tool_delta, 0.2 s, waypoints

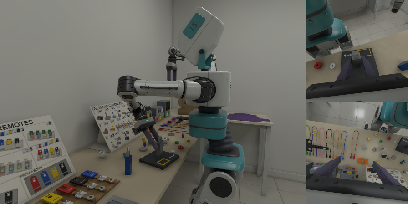R 152 34 1448, 0 100 0, -41 0 -91, 128. L 30 352 929, 53 76 -38, -58 0 -81, 39. Base. Camera 429, 0 12 99, 100 0 0

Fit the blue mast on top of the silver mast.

R500500500 L501500469500500500500 B500500500
